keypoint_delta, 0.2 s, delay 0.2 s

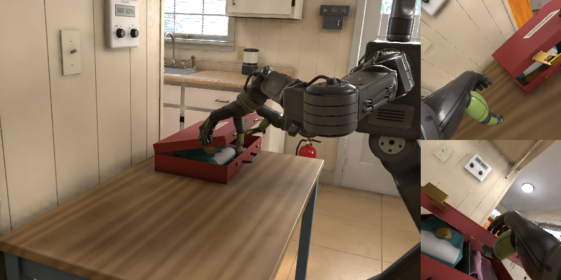R 125 321 1336, -76 56 32, -52 -83 21, 36, tips 15 21 124, 21 72 125, 4 72 125, -13 72 122, -27 74 109. L 48 311 1060, -8 100 4, 87 9 -49, 78, tips 14 -1 124, 21 -93 125, 4 -93 125, -13 -93 122, -28 -95 107. Base. Camera 461, 1 27 96, 100 -4 0

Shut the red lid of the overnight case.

R508532497489487504498491501t500501500i500501500m500500500r500501500l500500500 L500500500496499502504500498t500499500i500500500m500500500r500500500l500500500 B500500500
